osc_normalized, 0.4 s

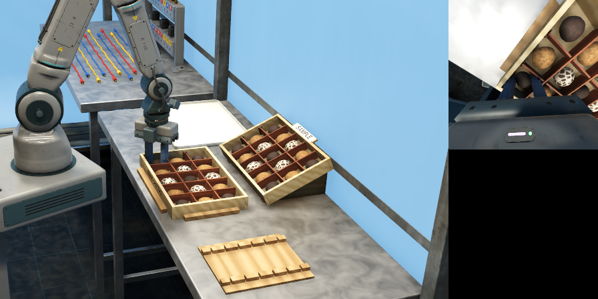R 336 -115 881, 1 0 -100, 42 -91 0, 33. Base. Camera -678 -1529 1706, 61 68 -41, 76 -65 4

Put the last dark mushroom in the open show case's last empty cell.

[0.000, 0.000, 0.000, 0.000, 0.000, 0.000, 0.33, 0.000, 0.000, 0.000]
